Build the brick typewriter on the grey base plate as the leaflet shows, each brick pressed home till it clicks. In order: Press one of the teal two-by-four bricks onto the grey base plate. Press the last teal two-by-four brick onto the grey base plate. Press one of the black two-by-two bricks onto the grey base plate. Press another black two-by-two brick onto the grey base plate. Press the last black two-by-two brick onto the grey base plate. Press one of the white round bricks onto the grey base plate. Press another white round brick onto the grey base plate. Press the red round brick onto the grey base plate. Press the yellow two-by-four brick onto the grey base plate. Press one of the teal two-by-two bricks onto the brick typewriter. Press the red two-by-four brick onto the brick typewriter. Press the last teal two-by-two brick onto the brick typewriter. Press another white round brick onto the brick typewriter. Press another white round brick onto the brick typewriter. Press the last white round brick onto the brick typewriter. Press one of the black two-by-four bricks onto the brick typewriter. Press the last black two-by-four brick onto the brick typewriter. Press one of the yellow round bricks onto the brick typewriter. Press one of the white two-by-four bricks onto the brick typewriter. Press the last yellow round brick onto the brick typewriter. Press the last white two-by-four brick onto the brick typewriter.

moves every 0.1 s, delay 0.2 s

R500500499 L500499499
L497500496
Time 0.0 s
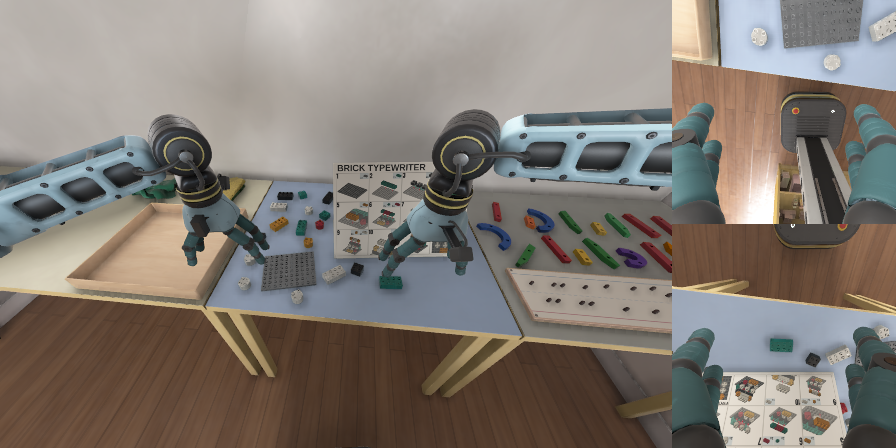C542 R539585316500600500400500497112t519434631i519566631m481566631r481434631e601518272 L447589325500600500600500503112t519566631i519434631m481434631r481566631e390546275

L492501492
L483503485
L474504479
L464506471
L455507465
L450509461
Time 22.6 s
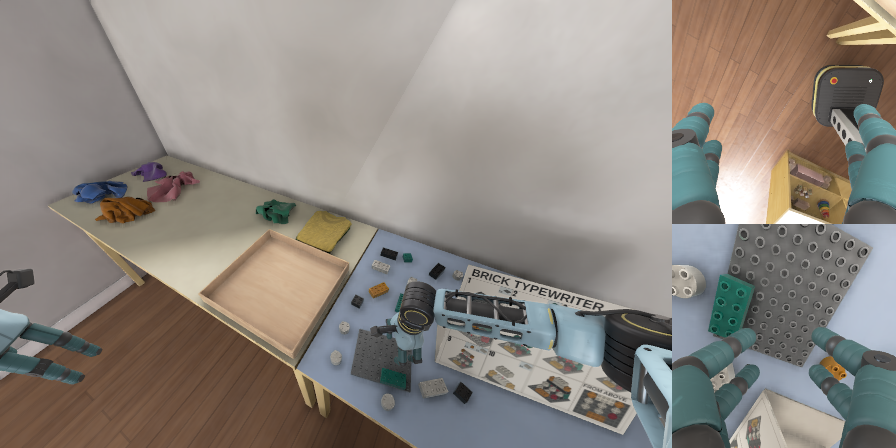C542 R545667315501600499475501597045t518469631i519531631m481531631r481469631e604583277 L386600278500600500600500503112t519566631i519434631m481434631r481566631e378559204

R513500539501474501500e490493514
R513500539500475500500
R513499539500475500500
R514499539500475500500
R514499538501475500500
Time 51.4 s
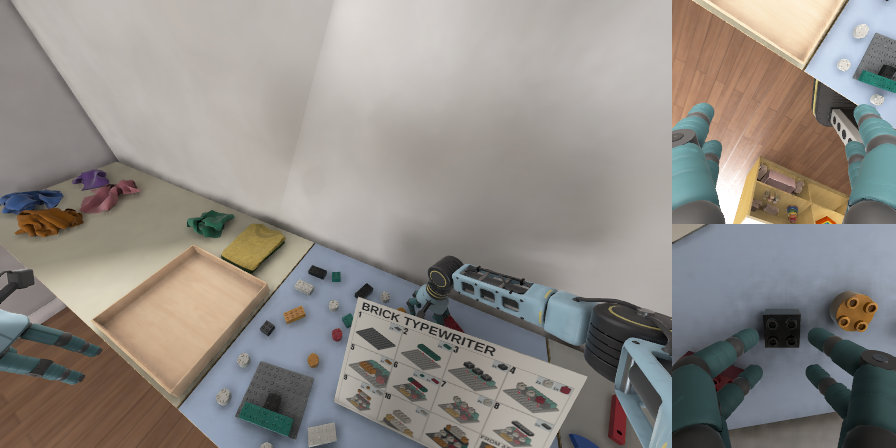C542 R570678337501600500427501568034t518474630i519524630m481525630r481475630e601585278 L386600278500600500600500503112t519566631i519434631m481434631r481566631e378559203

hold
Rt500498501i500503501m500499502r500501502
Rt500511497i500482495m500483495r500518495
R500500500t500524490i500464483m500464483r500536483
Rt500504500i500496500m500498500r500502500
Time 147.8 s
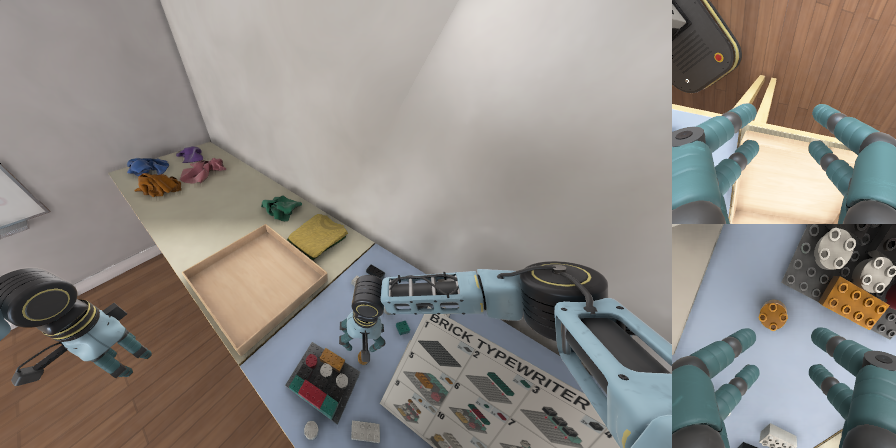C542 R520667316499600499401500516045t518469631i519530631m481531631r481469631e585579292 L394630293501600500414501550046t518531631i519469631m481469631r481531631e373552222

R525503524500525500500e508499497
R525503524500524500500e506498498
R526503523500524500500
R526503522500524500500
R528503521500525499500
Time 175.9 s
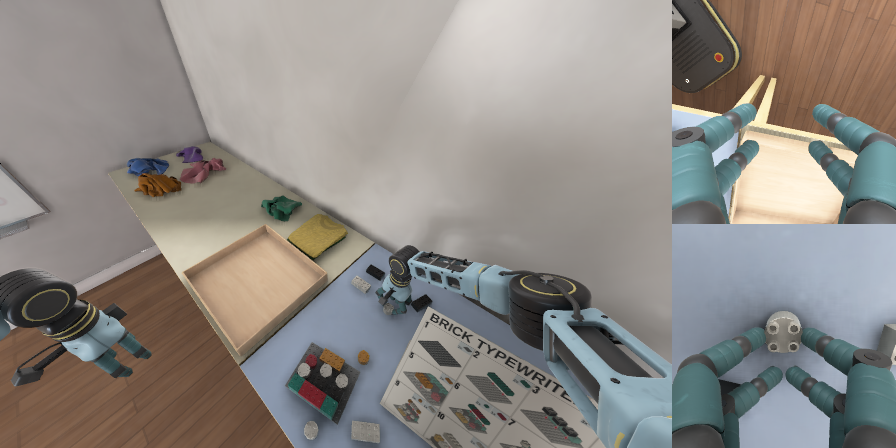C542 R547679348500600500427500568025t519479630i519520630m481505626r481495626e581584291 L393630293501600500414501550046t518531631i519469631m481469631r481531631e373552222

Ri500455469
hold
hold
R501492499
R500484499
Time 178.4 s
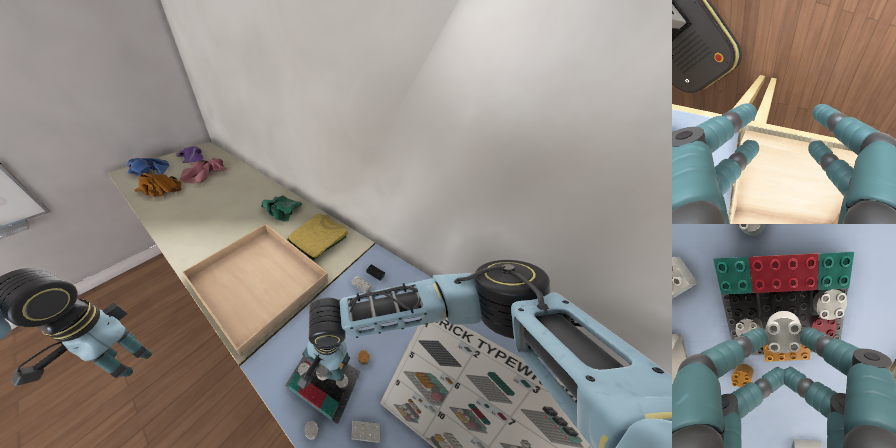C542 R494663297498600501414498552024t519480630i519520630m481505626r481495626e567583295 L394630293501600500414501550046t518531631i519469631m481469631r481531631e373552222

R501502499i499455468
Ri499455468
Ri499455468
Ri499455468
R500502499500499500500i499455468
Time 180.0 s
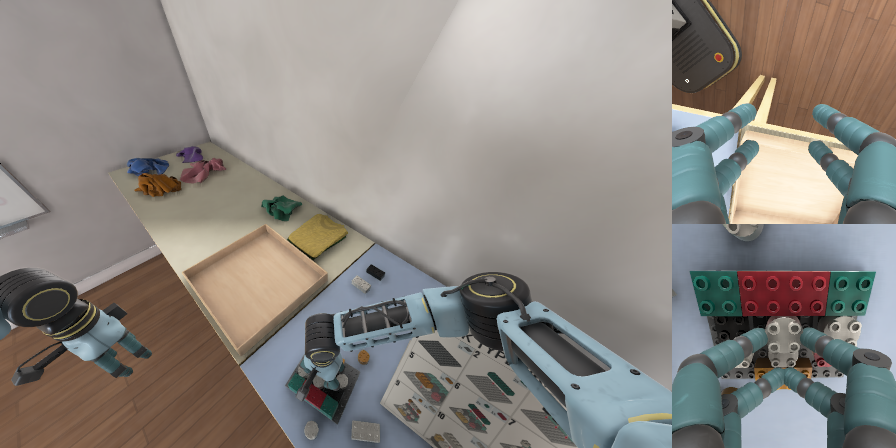C542 R492672296498600501413498548024t519480630i519520630m481505626r481495626e564587294 L394630293501600500414501550046t518531631i519469631m481469631r481531631e373552222

Ri499454468
Ri499455468
Ri499454468
R501503499i499454468
R501506499i499454468
R501509499i499454468
R501510499i499454468
R501509499i499455468
Rt500531484i500455470
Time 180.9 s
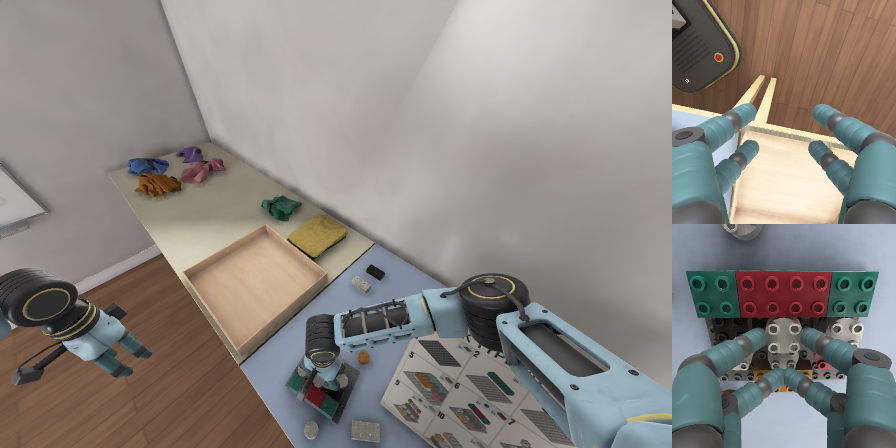C542 R492673296497600501412497548024t519480630i519520630m481505626r481495626e564588294 L394630293501600500414500550046t518531631i519469631m481469631r481531631e373552223

hold
hold
R501504499 L504501499500496500500
R501500499t500524489i500464480m500477484r500524484 L507503498500493501500
R502499498t500508498i500486496m500491496r500509496 L512505496500487501500
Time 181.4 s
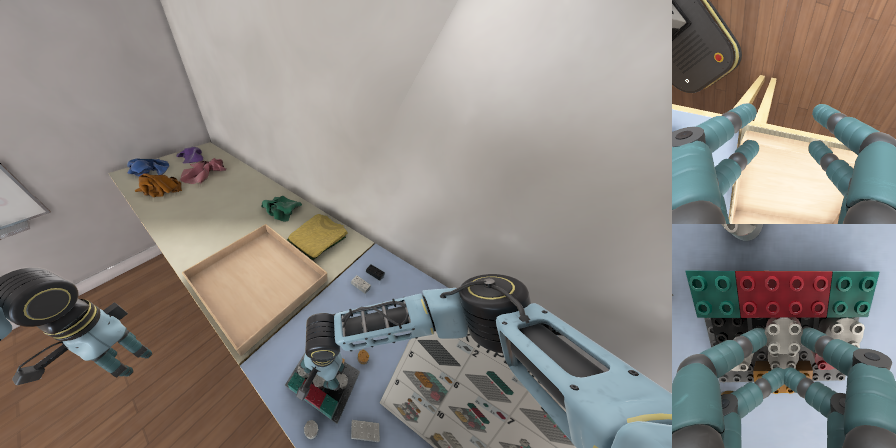C542 R492673297497600500412497548024t519480629i519520630m481505626r481495626e564588294 L394631293501600500413500549046t518531631i519469631m481469631r481531631e373552223

R502498498t500499500i500501500m500501500r500499500 L515507495500483500500
R503496497503501503500t500497500i500503500m500503500r500497500 L520508493500480500500
R504493497504500506500t500495500i500504500m500505500r500495500e512494502 L522510492500477500500
R504487498504500506500t500493501i500505500m500514503r500486503 L523511491500476500500
R504482501t500492501i500506500m500517504r500484504 L523511491500475500500
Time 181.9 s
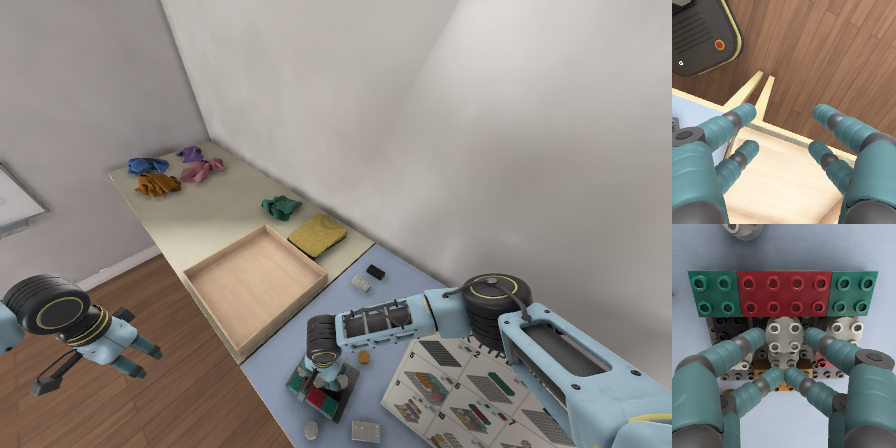C542 R493672296494600503413493548033t519476630i519524631m481509626r481491627e567587293 L401634291500600500403500525046t518531631i519469631m481469631r481531631e373552224

R508476507i500506500m500519504r500482504 L524512491500475500500
R513470515500500500500m500514502r500486502 L523512492500475500500
R521461524499500499500m500509501 L523512492500474500500
R527454530 L524511492500474500500
R530448534499500499500r500497500 L524511492501475500500
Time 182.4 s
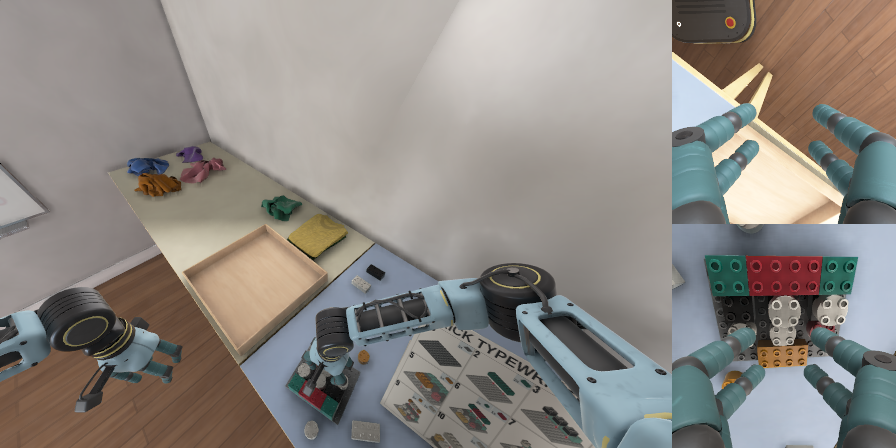C542 R498660301492600504413491548045t519469631i519530631m481529631r481471631e573581295 L410639287500600500401500489046t518531631i519469631m481469631r481531631e373554227

R532447536 L524511491501475500500
R535448536499500498500m500501500 L523512491501475500500
R540451537e531468495 L523512491500474499500
R546457536 L523513491500475499500
R552462536 L522513491500475500500
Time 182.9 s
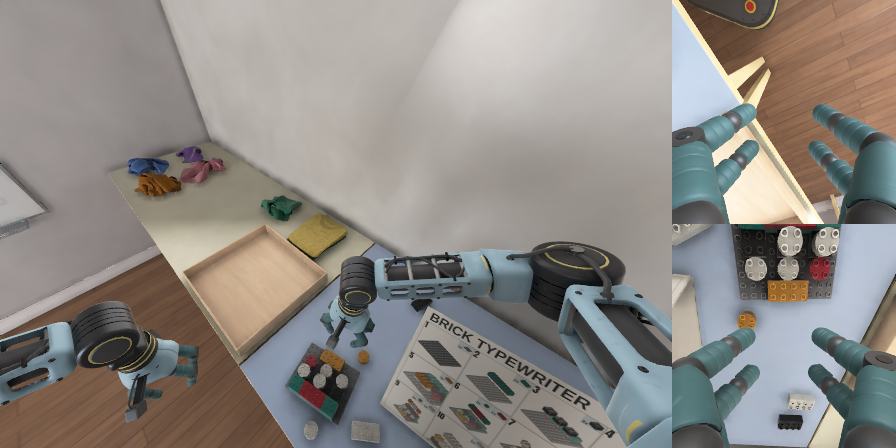C542 R511640316494600503413493548046t519469631i519531631m481531631r481469631e586569295 L419644284500600501411500455046t518531631i519469631m481469631r481531631e373557231

R557469534499500498500 L522513492500475500500
R561473531 L523513491500474500500
R565478522 L523512491500474500500
R568481512 L523511491500475500500
R570485497500500498500e541488464 L524510492500475500500
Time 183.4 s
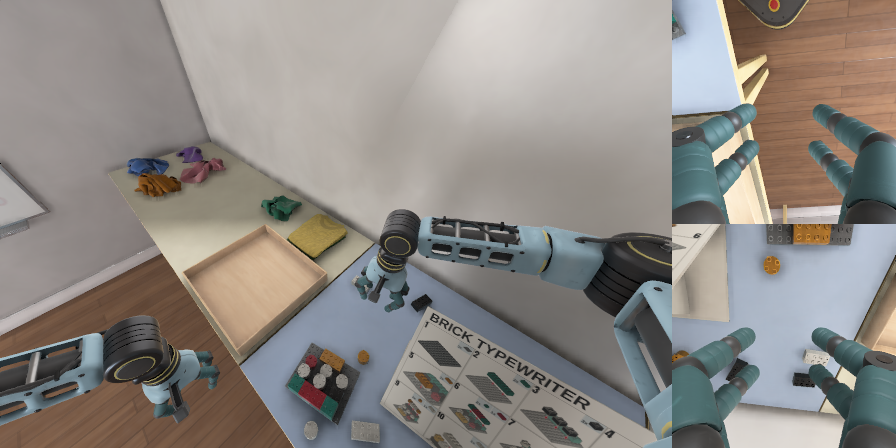C542 R535628328495600502413494548046t519469631i519531631m481531631r481469631e600561288 L428650281499600500432500426046t518531631i519469631m481469631r481531631e373562237

R570489486 L524510492501475500500e505514518
R568493474499500498500 L524510492501474500500
R565496467 L524509492500474500500
R562499460499501498500 L524509492500475500500
R560500457 L524509492500475499500
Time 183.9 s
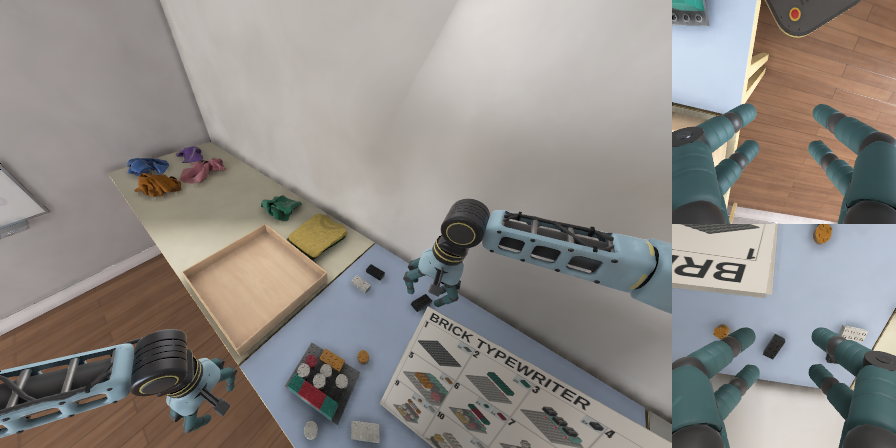C542 R562624322496600502412495548046t519469631i519531631m481531631r481469631e617557270 L437654278499600500463500407046t518531631i519469631m481469631r481531631e375568244

R559501454499500498500 L523510491500475500500
R558501453498500498500 L523510492500475500500
R558501453498500498500 L523510492500474500500
R558501454 L523509492501474500500
R557502454499500498500 L524509492501474499500
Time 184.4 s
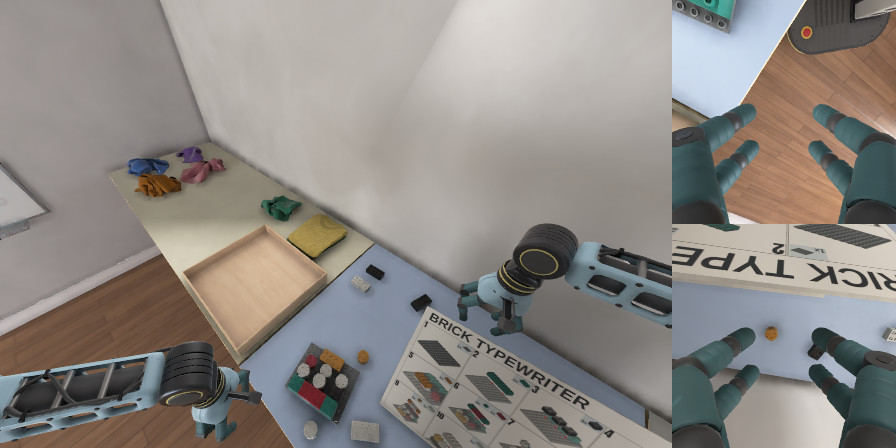C542 R584624306498600502413497549046t519469631i519531631m481531631r481469631e627556242 L445658276499600500493500400046t518531631i519469631m481469631r481531631e379576251

R556502455499500498500e496496434 L524509492501475499500
R550505459e491498444 L524509492500475499500e515520513
R543509465e490499455 L523509492500475500500e516520513
R530513475 L523509492500475500500
R519515484499500499500 L523509492500475500500
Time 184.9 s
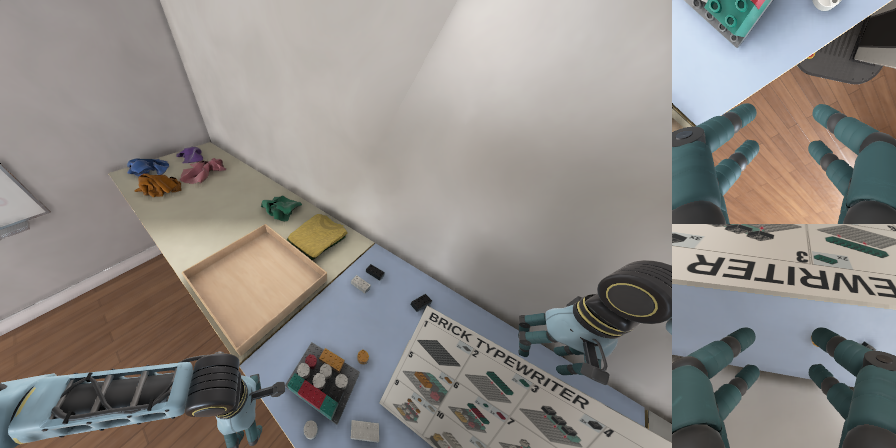C542 R606625289499600501413499548046t519469631i519531631m481531631r481469631e625555216 L455661273499600500529500404046t518531631i519469631m481469631r481531631e384585256

R508511492 L523510492500475500500
R503506496 L523509492500475500500
L523509492500475500500
L523509492500474499500
L524509492501474499500
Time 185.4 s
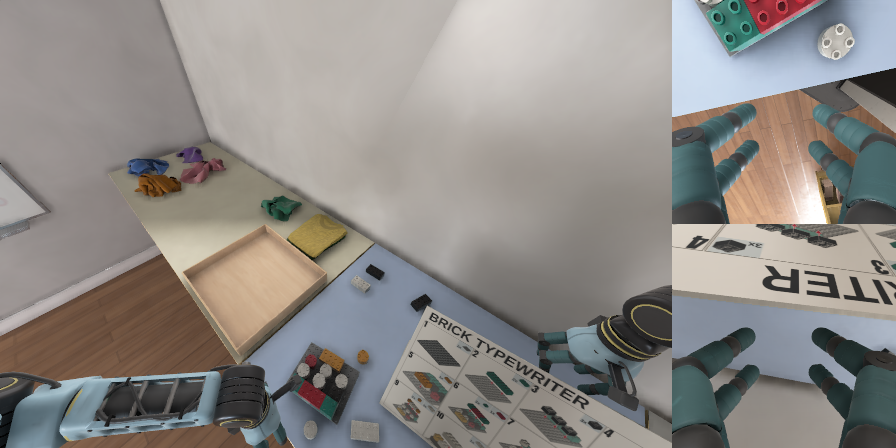C542 R611630285500600500412500548046t519469631i519531631m481531631r481469631e624554212 L465665270499600499561500421046t518531631i519469631m481469631r481531631e392594258

L524510492501475499500
L524509492501475500500e521520500
L523509492500475500500
L523509492500475500500
L522509492500476500500
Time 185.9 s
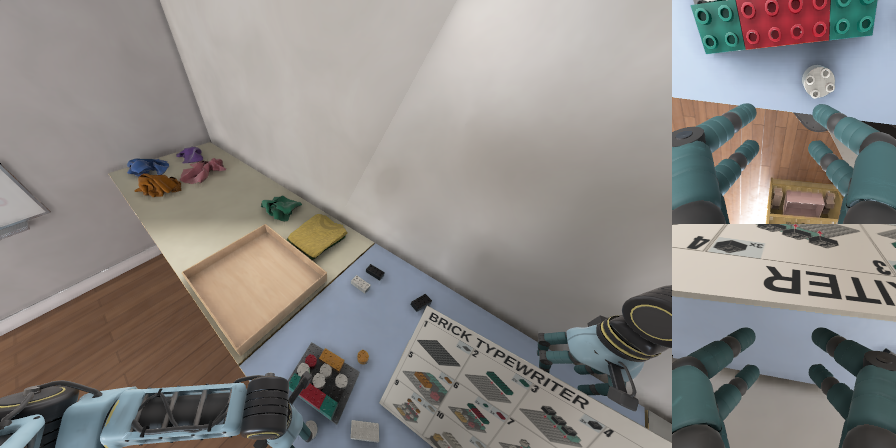C542 R611630285500600500413500548046t519469631i519531631m481531631r481469631e624554212 L475669267499600499585500447046t518531631i519469631m481469631r481531631e400603258

L520509492500478500500
L517508493501481499500
L513507495501485499500e512514487
L508506497501489499500e509512486
Le506508489
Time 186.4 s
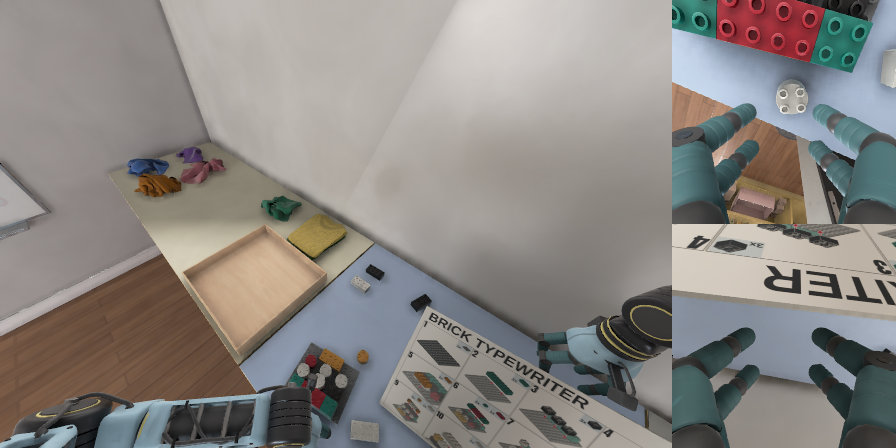C542 R611630285500600500413500548046t519469631i519531631m481531631r481469631e624554212 L483673265500600499597500475046t518531631i519469631m481469631r481531631e407610255

L501502498500497500500
L500500499
hold
hold
L499500499
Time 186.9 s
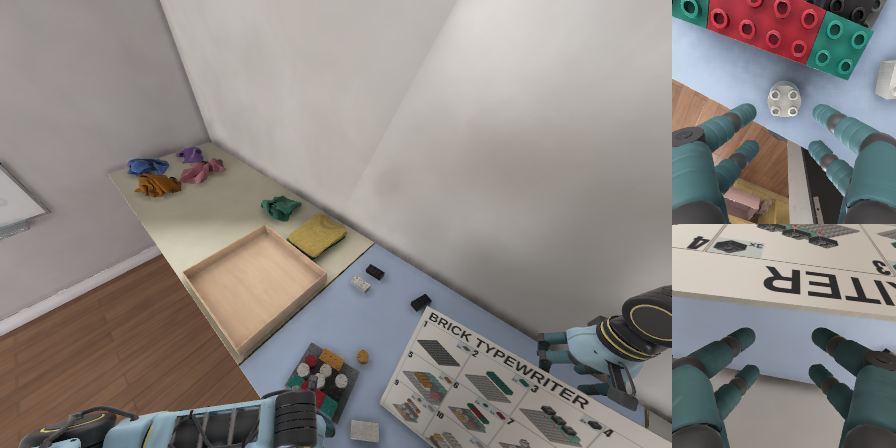C542 R610630285500600500413500548046t519469631i519531631m481531631r481469631e624554212 L484674264500600499598500480046t518531631i519469631m481469631r481531631e409612252

hold
hold
R497499499 L498500499
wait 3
L499506500e501503493
L500512500501499499500t500496500i500504500m500504500r500496500e503506487
L500515500t500492499i500511498m500512498r500488498e503508484
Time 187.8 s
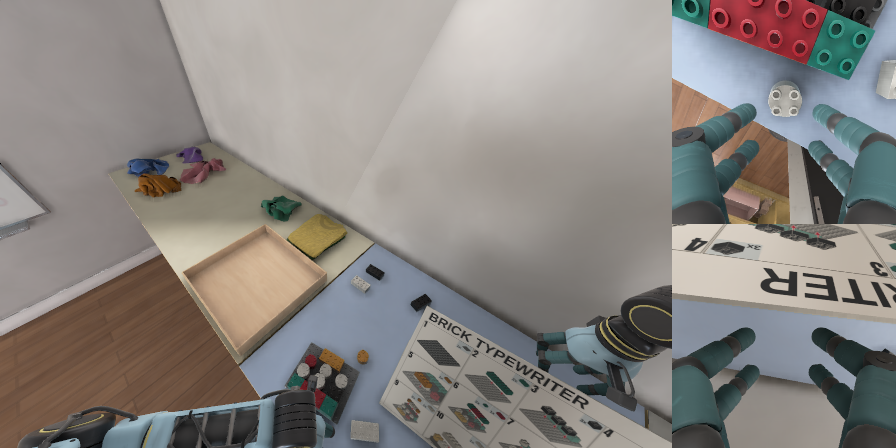C542 R610630285500600500413500548046t519469631i519531631m481531631r481469631e624554212 L484674264500600499598500480046t518531631i519469631m481469631r481531631e409612252

L500513500t500496500i500503500m500503500r500497500e503507486
L499509500501500500500t500490498i500514497m500515497r500485497
Lt500501501i500497501m500497501r500503501
Li500497501
Lt500502501i500497501m500501501r500499501
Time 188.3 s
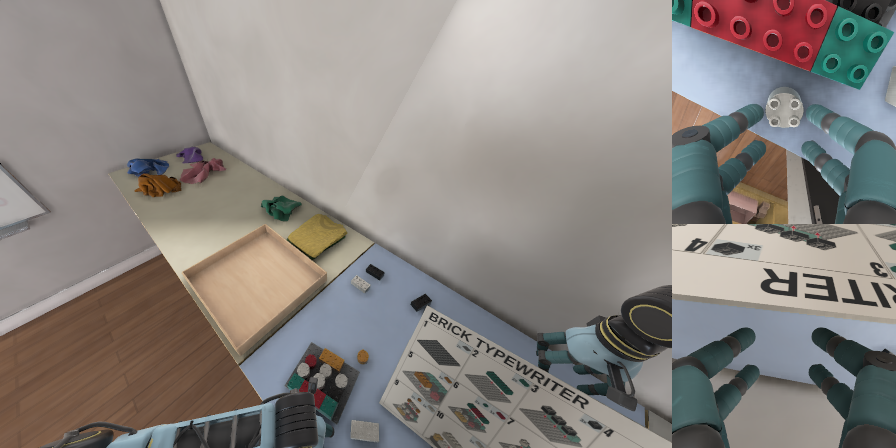C542 R610629285500600500413500548046t519469631i519531631m481531631r481469631e624554212 L484679265500600500598500481029t518523630i519478630m481480630r481520630e410614247

Lt500487496i500518495m500519494r500481494
L499500499t500474490i500537483m500537482r500463482
Lt500498501i500500501m500501501r500499501
Lt500490497i500515495m500505498r500495498
Lt500480492i500530486m500515492r500485492
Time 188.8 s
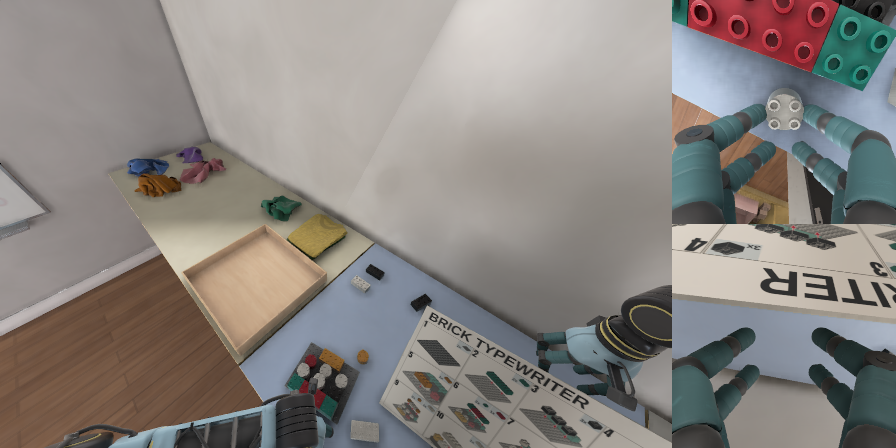C542 R610629285500600500413500548046t519469631i519531631m481531631r481469631e624554212 L484679264500600500598500481026t518521630i519479630m481494626r481506625e410614247

Lt500473487i500540477m500528481r500472481
Lt500471485i500543472m500528479r500472479
Lt500469484i500546469m500530477r500470477
hold
hold
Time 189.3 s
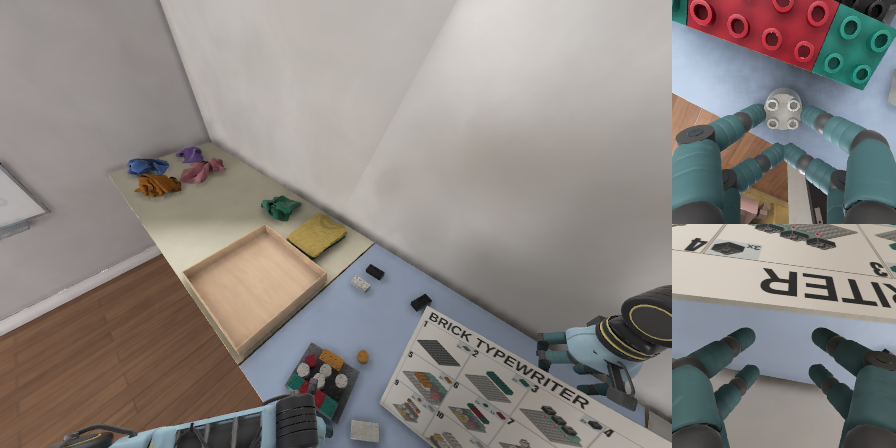C542 R610629285500600500413500548046t519469631i519531631m481531631r481469631e624554212 L484679264500600500598500481024t518519630i519479631m481495626r481505626e410614247

L499492499i500546468
L499485499500501500500
L499483499500506500500
L499485500500512500500
L499488500500518500500
L499489500500522499500
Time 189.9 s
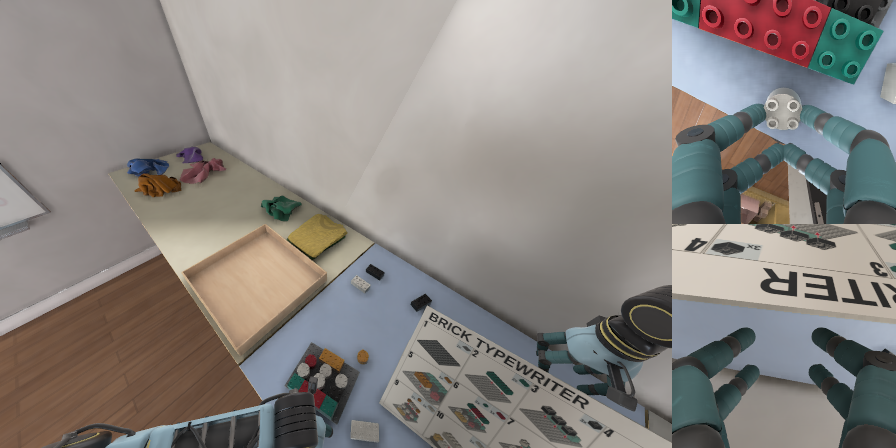C542 R610629285500600500413500548046t519469631i519531631m481531631r481469631e624554212 L484675264500600500598500478024t518519630i519479631m481495626r481505626e409614248

L500489500500524499500
L500489500499525500500
L500490500499525500500e498492516
L500490500499526500500
L500490501500526499500
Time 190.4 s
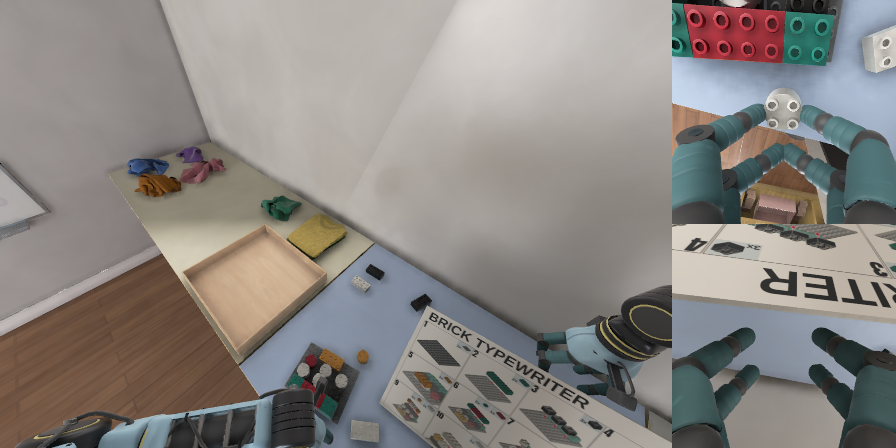C542 R610629285500600500413500548046t519469631i519531631m481531631r481469631e624554212 L484670265500600500584500446024t518519630i519479631m481495626r481505626e408611253

L500490501500526499500
L500490503500525499500
L501490503500525500500
L502492505499525500500
L503493506499526500500
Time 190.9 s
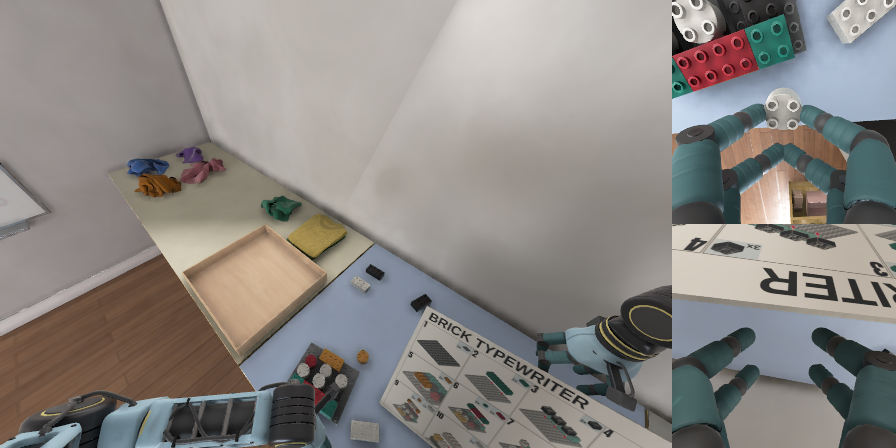C542 R610630285500600500413500548046t519469631i519531631m481531631r481469631e624554212 L485666266501600499559499419024t518519630i519479631m481495626r481505626e408608258

L503494507499526500500t501471485
L504494507500526499500e504491517
L504494507500525499500
L504495508500525499500
L504496507500525499500
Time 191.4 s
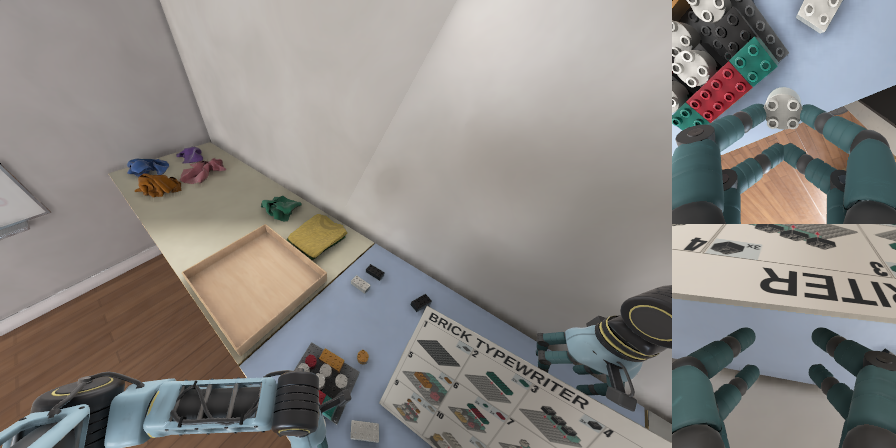C542 R610630285500600500413500548046t519469631i519531631m481531631r481469631e624554212 L486664269501600498526498404024t519519630i519479631m481495626r481505626e409606265

L505497508500526499500
L506498508500526499500
L506499508500526499500
L506500507500526499500
L506500507500525499500
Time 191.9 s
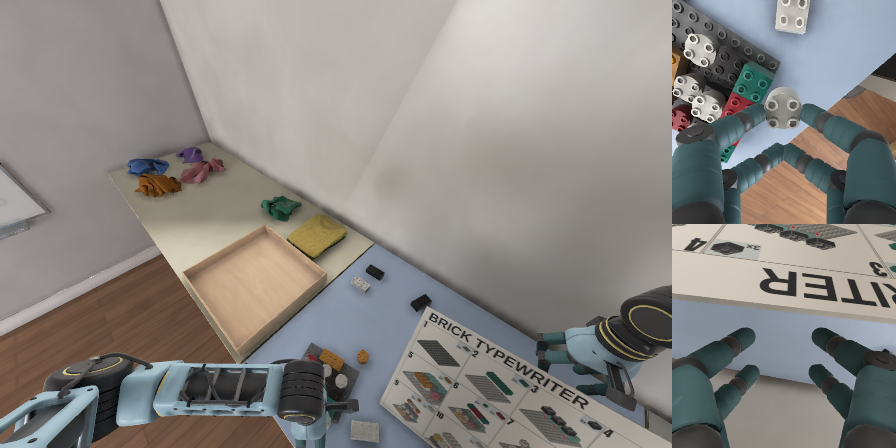C542 R610630285500600500413500548046t519469631i519531631m481531631r481469631e624554212 L488663272501600498494498400024t519519630i519479631m481495626r481505626e412603270

L506500507500525499500
L506500507500526499500e508491514
L506500507500526499500
L506500507500526499500
L506500507500525499500t499471486i500546467
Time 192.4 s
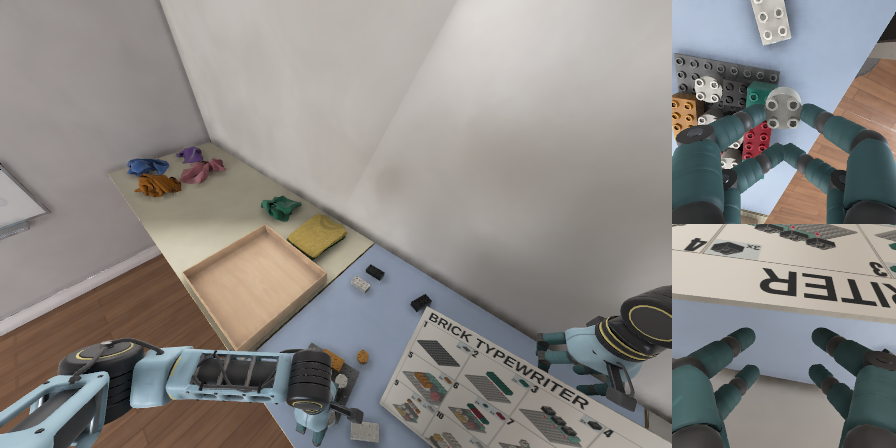C542 R610630285500600500413500548046t519469631i519531631m481531631r481469631e624554212 L491663275502600497458498409024t519519630i519479631m481495626r481505626e415600275

L506501507500525499500
L506500507500526499500
L506501507500526499500
L506501507500526499500
L506501507501525499500
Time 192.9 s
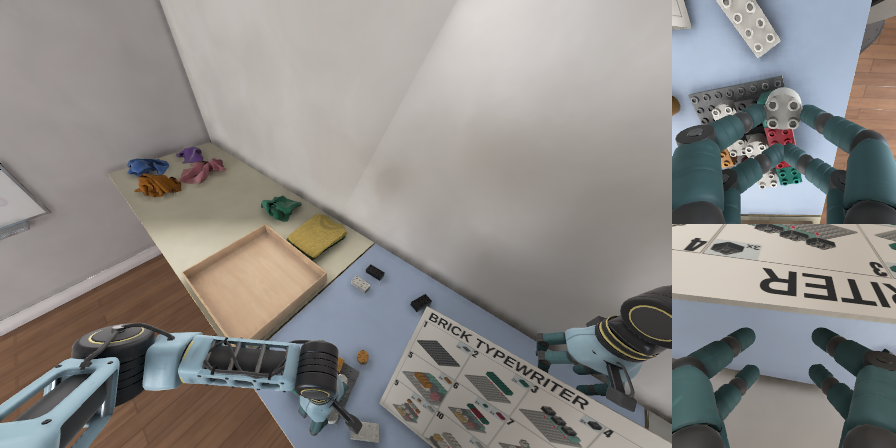C542 R610630285500600500413500548046t519469631i519531631m481531631r481469631e624554212 L494663278502600496426499433024t518519630i519479630m481495626r481505626e418597279

L506500508501525499500
L506500508500525499500
L506501508500526499500
L506501507500526499500
L505501508500526498500e508490510
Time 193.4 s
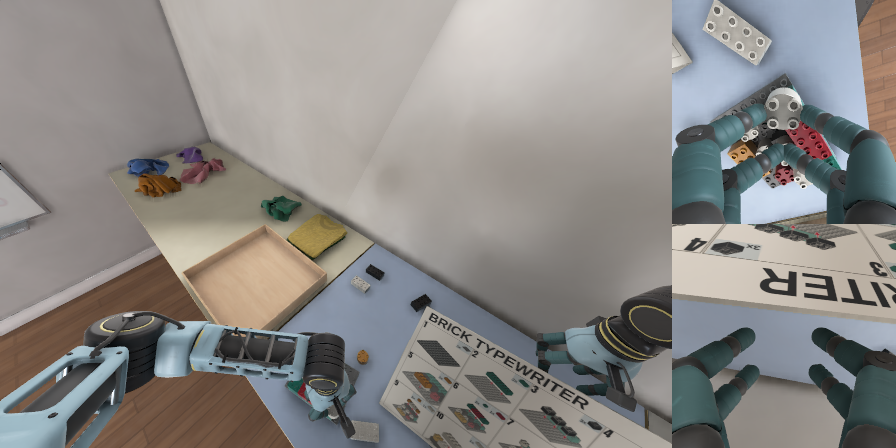C542 R610630285500600500413500548046t519469631i519531631m481531631r481469631e624554212 L497664281501600496408500460024t518519630i519479630m481495626r481505626e421594283

L505501508500526498500
L504501508500526498500
L503502508501525499500
L503502509501525499500
L503502509501525499500
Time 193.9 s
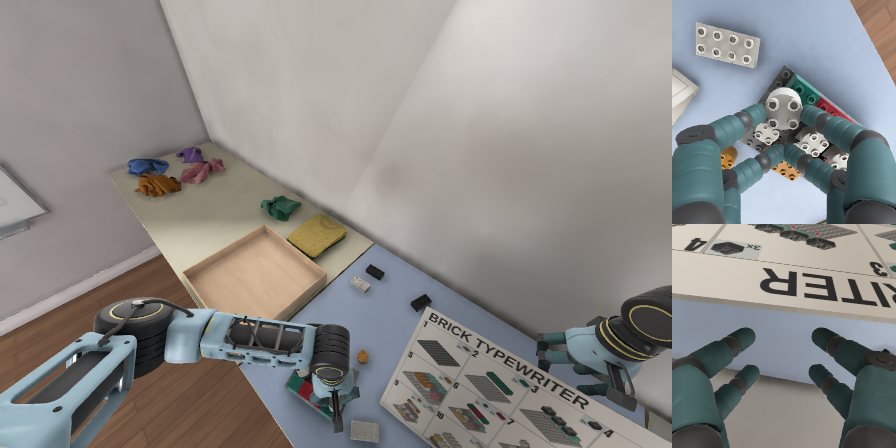C542 R610630285500600500413500548046t519469631i519531631m481531631r481469631e624554212 L499664285502600495400502496024t518519630i519479630m481495626r481505626e424591286

L503502509500525499500
L502502509500525499500
L502502508500523499500
L502502506500520498500
L501502504501516499500
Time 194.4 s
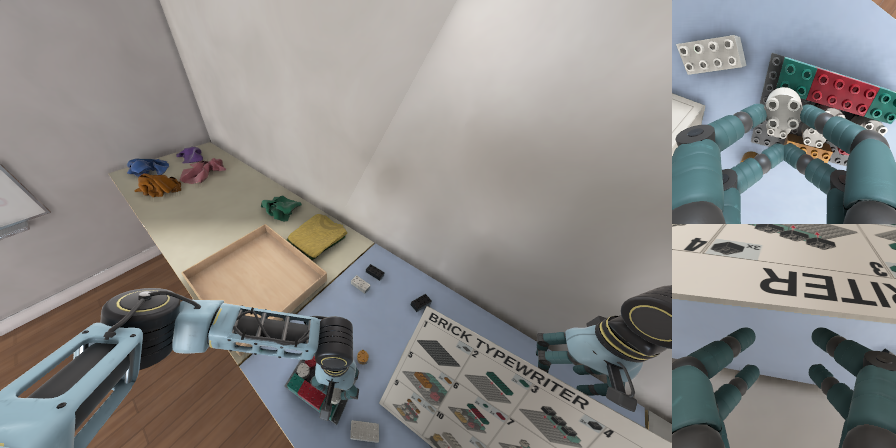C542 R610630285500600500413500548046t519469631i519531631m481531631r481469631e624554212 L501665289502600495406503534024t518519630i519479630m481495626r481505626e427588288

L500502502501511499500
Li501546466
L500501500500503500500
hold
hold
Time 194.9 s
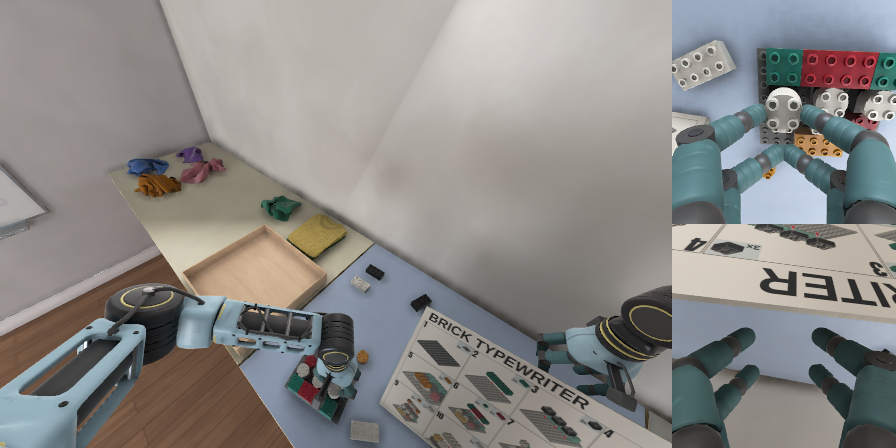C542 R610630285500600500413500548046t519469631i519531631m481531631r481469631e624554212 L501666290502600496412504548024t518520630i519479630m481495626r481505626e427588289

L499499499
hold
L499500499501500499500
L501501499502501499500
L502503499
L501505499
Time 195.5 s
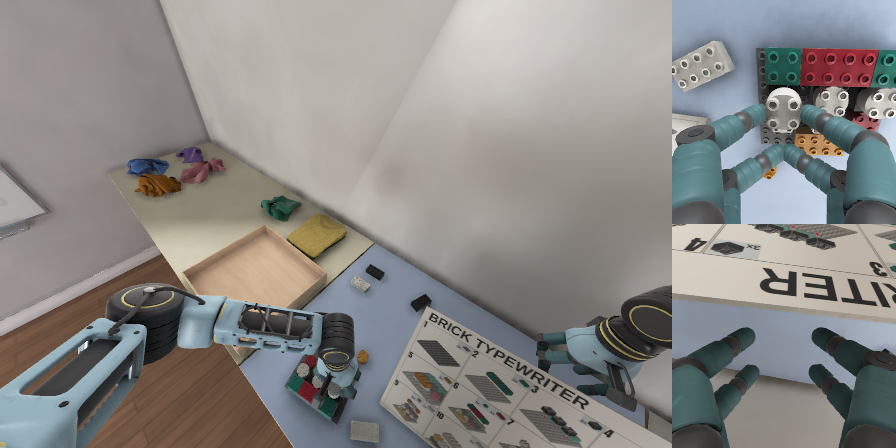C542 R610630285500600500413500548046t519469631i519531631m481531631r481469631e624554212 L502667291502600496413504549024t518520630i519479630m481495626r481505626e427588289

L500509499
L499511499
L499512498
L499510498
L498507498
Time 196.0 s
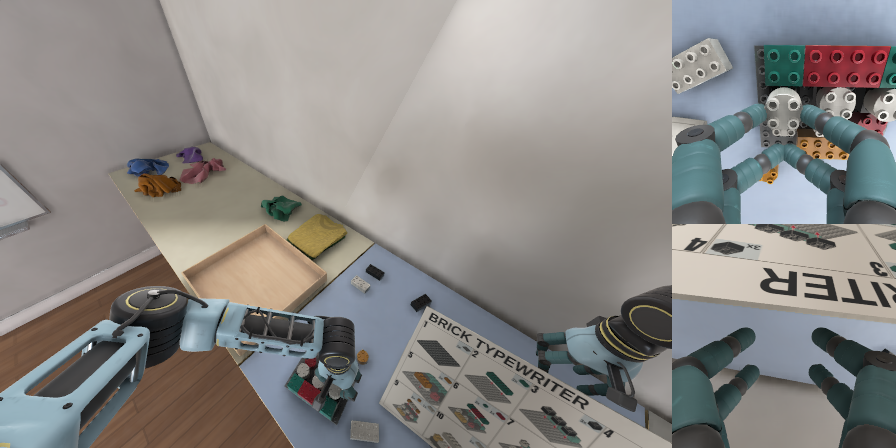C542 R610630285500600500413500548046t519469631i519531631m481531631r481469631e624554212 L502670290502600497413504549024t518520630i519479630m481495626r481505626e429589288

L498505499
L499503499
L499502499
hold
hold
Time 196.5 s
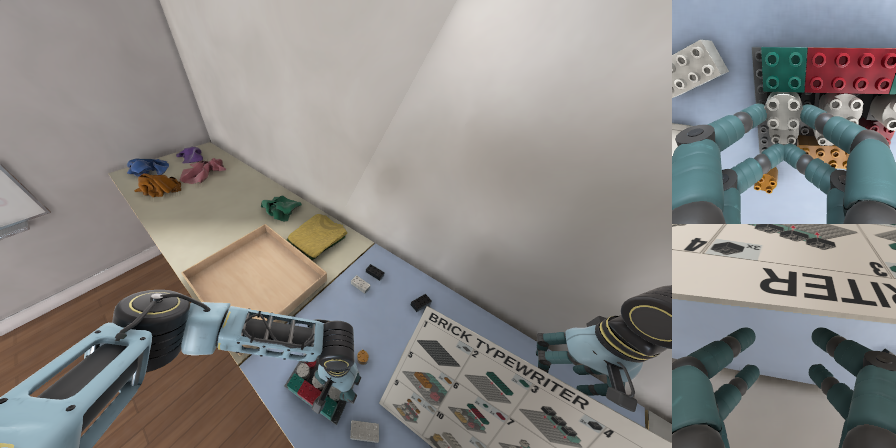C542 R610630285500600500413500548046t519469631i519531631m481531631r481469631e624554212 L502672290502600497413504549024t518520630i519479630m481495626r481505626e429590287

L499503499
L499506499
L499509499
L499510499
L499509499
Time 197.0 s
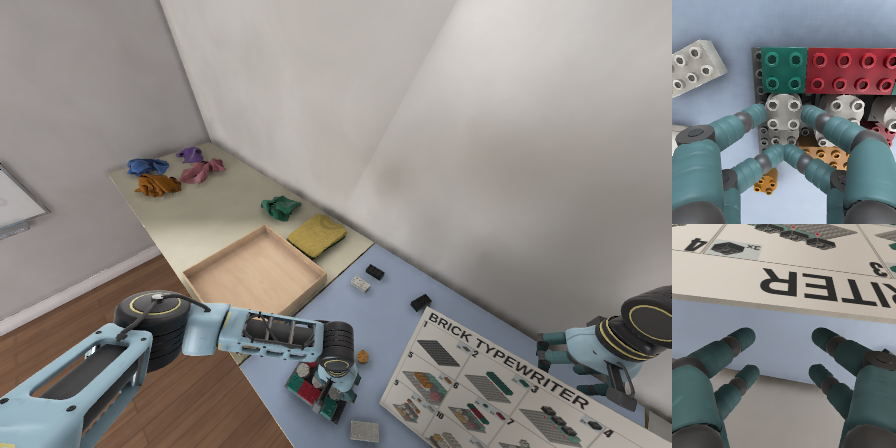C542 R610630285500600500413500548046t519469631i519531631m481531631r481469631e624554212 L502673290502600497413504549024t518520630i519479630m481495626r481505626e429591287

hold
L499508499t500469483i500545470
L499508499501500499500
hold
hold
hold
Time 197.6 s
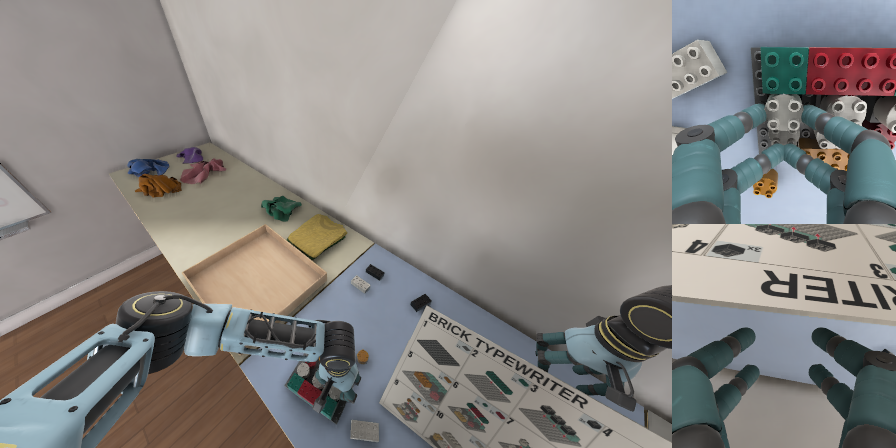C542 R610630285500600500413500548046t519469631i519531631m481531631r481469631e624554213 L502674291502600496413504550024t518520629i519480630m481495626r481505626e430591288

R497495503 L499503499
R495490507 L499499499t500476489i500536480m500523484r500477484
R492482513 L500498499t500491498i500514496m500509496r500492496
R490476517 L501498498501500500500t500501500i500499500m500499500r500501500
R488469521 L501496498503500503500t500503500i500497500m500497500r500503500
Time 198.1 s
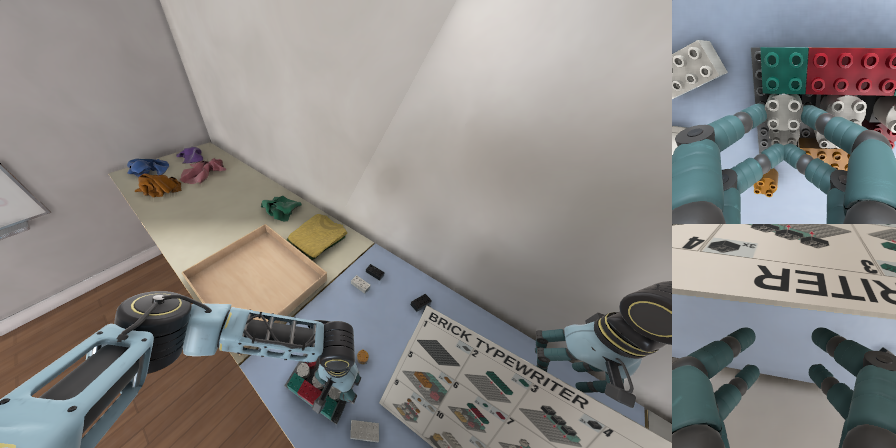C542 R608626287500600500413500548046t519469631i519531631m481531631r481469631e624554214 L502673290502600497413504550025t518521630i519479630m481495626r481505626e429591287

R486465524 L502493497504500506500t500505500i500495500m500495500r500504500
R487465525 L501487498504500506500t500507501i500494500m500486503r500514503e511492506
R488468522 L500482499502498504500t500508501i500493500m500483504r500517504e505489507
R490475517 L496479502501494501500t500507501m500482504r500519504
R492482512 L492478506501488500500t500503500m500486502r500514502
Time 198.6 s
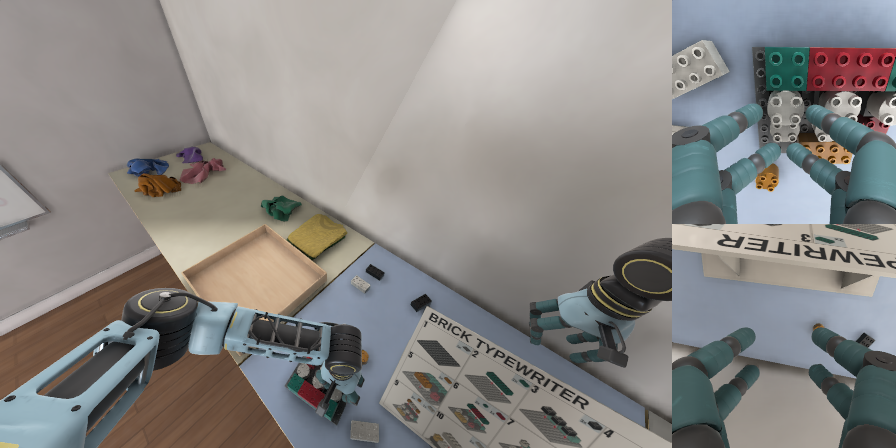C542 R604614296500600500413500548046t519469631i519531631m481531631r481469631e626555223 L502670290497600501413497549039t518528630i519473631m481484629r481516628e432589289

R494489506 L485482514501483499500t500501500m500491501r500509501
L478487521501479499500i500499501
R498498500 L473492525500476499500
L471495528500475499500
L471496528501475499500m500499500
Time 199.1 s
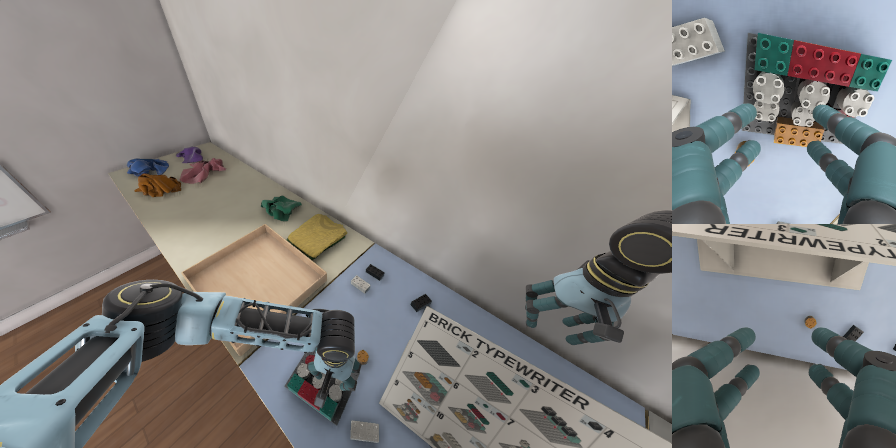C542 R602610299500600500413500548046t519469631i519531631m481531631r481469631e627555227 L496663296497600501404497528046t518531631i519469631m481470631r481530631e425586289

L470496529501475499500
L470496529501475500500
L470496529501475500500
L470496528501475500500
L470496528501476499500
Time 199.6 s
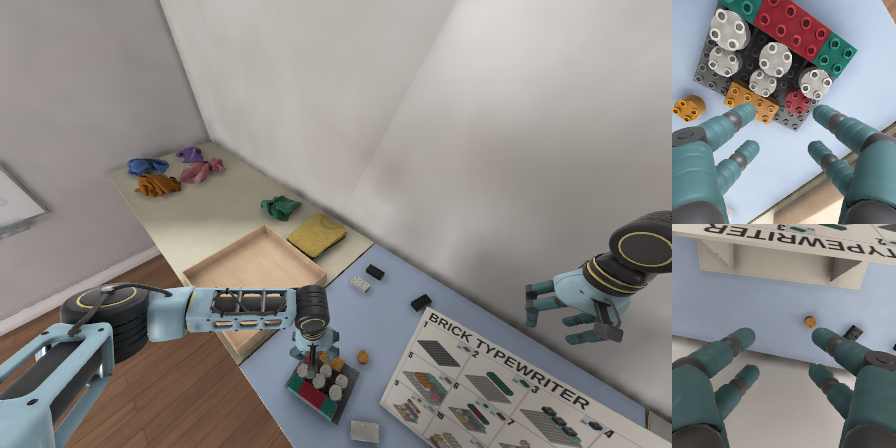C542 R602610299500600500413500548046t519469631i519531631m481531631r481469631e627555227 L484661309498600500401498489046t518531631i519469631m481469631r481530631e416584286

L470496529501476499500
L471496529500475499500
L471496529500475499500
L472497527500476499500e491494498
L474497524501478499500
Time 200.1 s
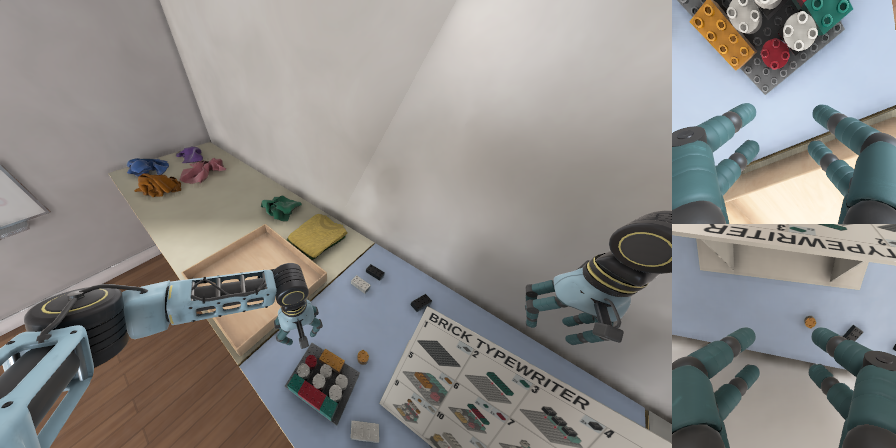C542 R602610299500600500413500548046t519469631i519531631m481531631r481469631e627555227 L473660320499600500409499459046t518531631i519469631m481469631r481530631e409583284

L477497521501481500500
L482497516501485500500
L487498512500490500500
L492499507500494500500
hold
